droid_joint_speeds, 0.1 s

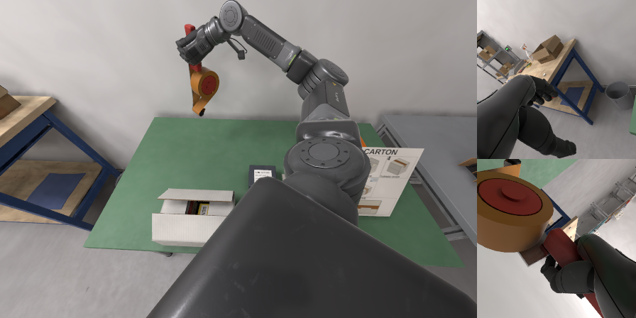R joints 70 74 -49 85 105 -52 -132, 586 -460 448, 97 -13 -21, 1 87 -49, 0, tips 38 60 103, 19 32 82, 6 30 78, -8 26 75, -19 29 72. L joints 39 72 -19 123 61 -67 31, 466 315 382, 31 -5 -95, -93 17 -31, 80, tips 15 1 125, 21 -94 125, 4 -95 125, -12 -95 122, -28 -96 106. Torso joints 377. Base. Head -52 53. Camera 37 -65 680, 36 -47 -80, -79 -61 0

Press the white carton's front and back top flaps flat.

[-0.01, 0.00, 0.01, -0.03, 0.02, 0.00, -0.03, 1.00, -0.018, -0.001, 0.005, 0.000, 0.000, 0.000, 0.000, 0.000, 0.000, 0.000, 0.000, 0.000, 0.000, 0.000, 0.000, 0.03, -0.03, -0.02, 0.01, -0.02, -0.04, 0.01, 0.16, 0.000, 0.000, 0.000, 0.000, 0.000, 0.000, 0.000, 0.000, 0.000, 0.000, 0.000, 0.000, 0.000, 0.000, 0.000, 0.000, -0.009, 0.180, -0.35, 0.00, 0.00]
